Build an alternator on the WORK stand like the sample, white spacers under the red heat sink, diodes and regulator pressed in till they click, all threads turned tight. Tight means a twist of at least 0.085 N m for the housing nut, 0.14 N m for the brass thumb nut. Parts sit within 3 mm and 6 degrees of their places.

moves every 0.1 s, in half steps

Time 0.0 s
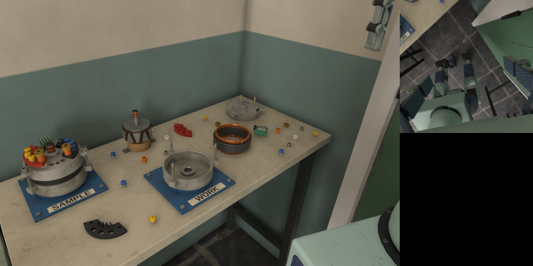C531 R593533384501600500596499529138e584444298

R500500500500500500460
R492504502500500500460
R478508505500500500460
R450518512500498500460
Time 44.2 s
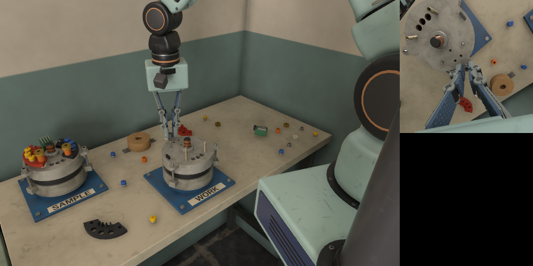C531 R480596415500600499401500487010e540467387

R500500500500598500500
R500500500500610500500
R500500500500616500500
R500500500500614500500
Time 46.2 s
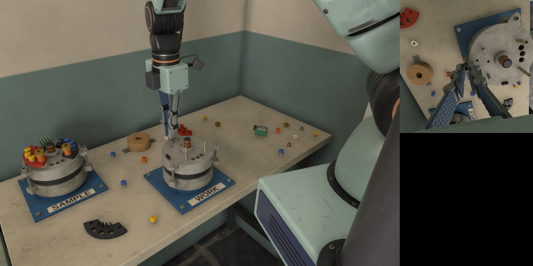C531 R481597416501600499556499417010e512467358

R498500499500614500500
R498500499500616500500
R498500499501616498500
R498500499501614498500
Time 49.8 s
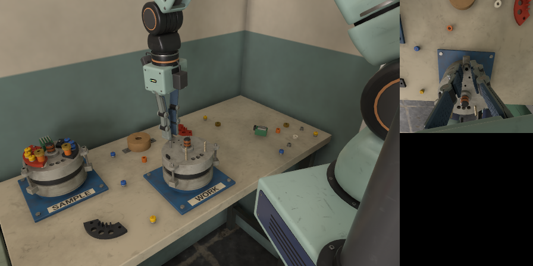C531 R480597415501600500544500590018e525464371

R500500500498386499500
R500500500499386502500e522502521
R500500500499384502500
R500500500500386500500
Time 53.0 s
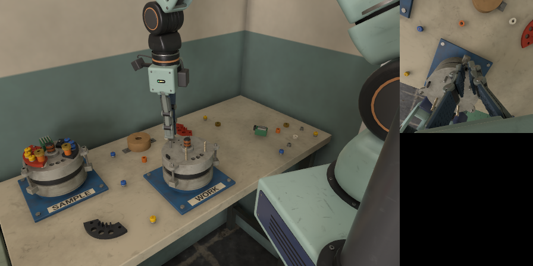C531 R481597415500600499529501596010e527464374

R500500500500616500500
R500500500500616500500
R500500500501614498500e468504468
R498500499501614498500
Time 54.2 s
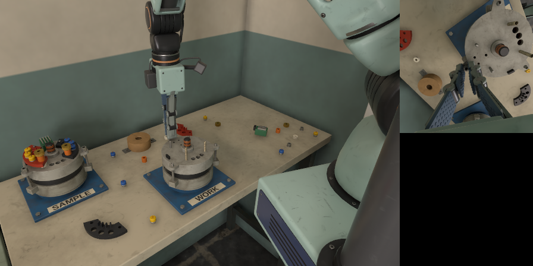C531 R481597416501600499526499404010e509468356

R498500499500616500500
R498500499502616501500
R498500499501614498500
R498500499501614498500
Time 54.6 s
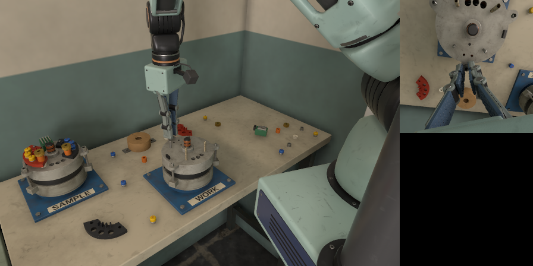C531 R481597416501600499444500417010e503472350

R498500499500608500500
R498500499500600500500e473526471
R498500499500574500500
R498500499500536500500
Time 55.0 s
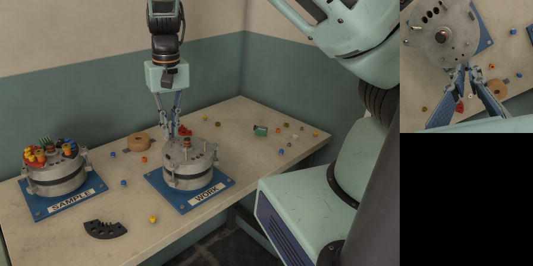C531 R481597416501600499406501467010e498477345

hold
hold
R498500499500498500510
R498500499500498500508
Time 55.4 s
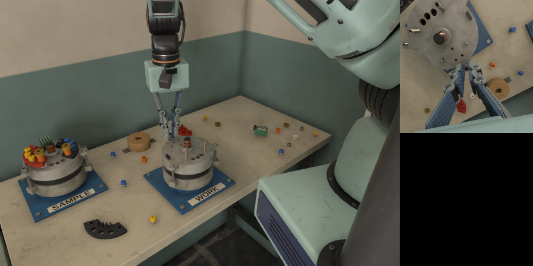C531 R481597416501600500405500468014e498477345

hold
hold
R502500501500494500500
R502500501500462500500
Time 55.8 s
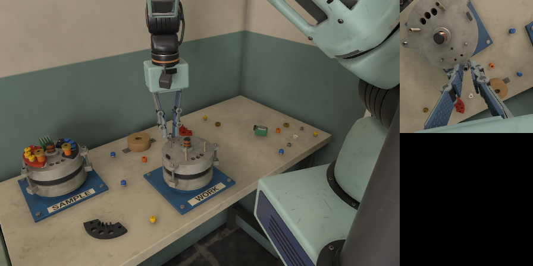C531 R481597416501600500407501463018e498477345

R501500498500426500500
R501500498500402500500
R500500500500390500500
R502500501500386500500
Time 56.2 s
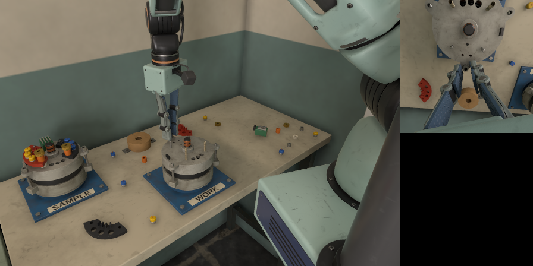C531 R481597416501600500456500410018e503473349

R500500500500384500500
R500500500500384500500
R500500500500386500500
R500500500500384500500
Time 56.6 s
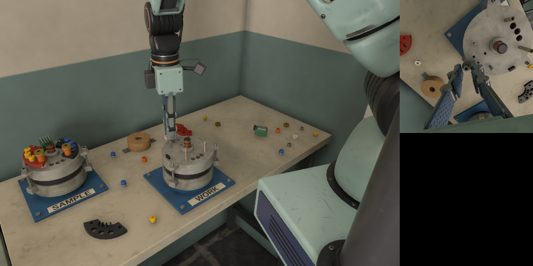C531 R481597415501600500540500408018e509468355

R500498500498384499500
R502500501498384499500e525490525
R500500500499384502500
R500500500499384502500
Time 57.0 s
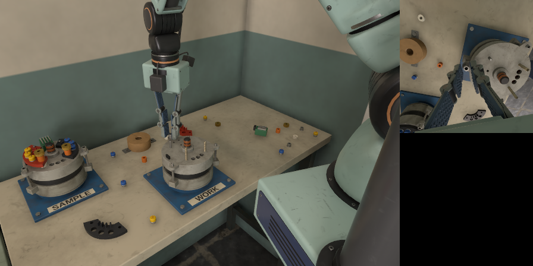C531 R481597415501600500596499471018e515466361

R500500500500384500500
R500500500500386500500
R500500500498386499500
R502500501498386499500
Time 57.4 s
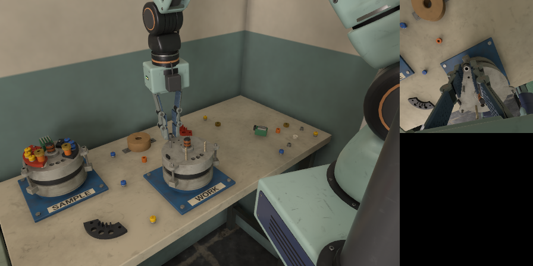C531 R481597415501600499584500554018e521464367

R500500500500386500500
R500500500500386500500
R500500500500384500500
R500500500498386499500
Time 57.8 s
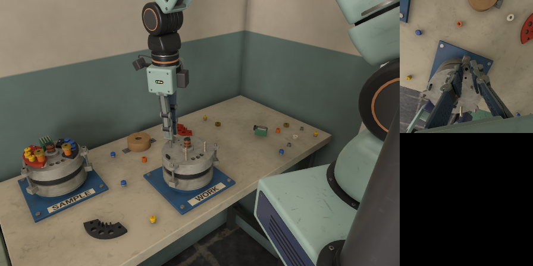C531 R480597415501600500514500599018e527464373

R500500500498386499500
R500500500500386500500e521502523
R500500500500384500500
R500500500498386499500
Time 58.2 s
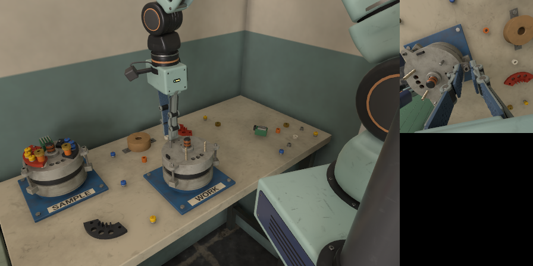C531 R480596415501600500434501576018e532464378

R502502501498386499500
R500502500497386501500
R500500500499386502500
R500498500500394500500
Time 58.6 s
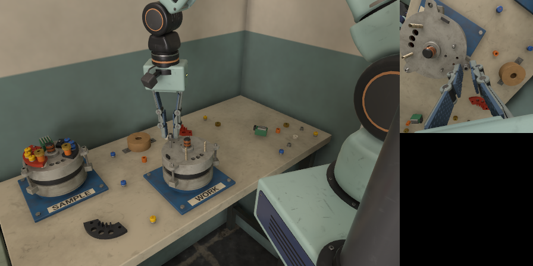C531 R480596415500600499400500501018e538466385

R501500498500408500482
R500502500500444500500
hold
R500500500
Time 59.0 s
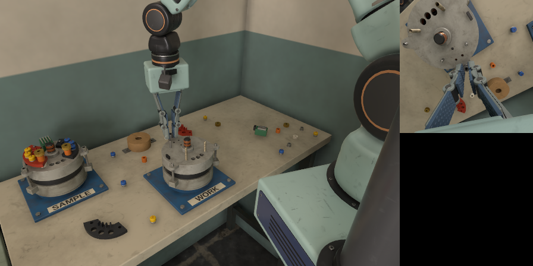C531 R480596415500600500405500468011e541467388

hold
hold
R500500500500506500500
R500500500500536500500
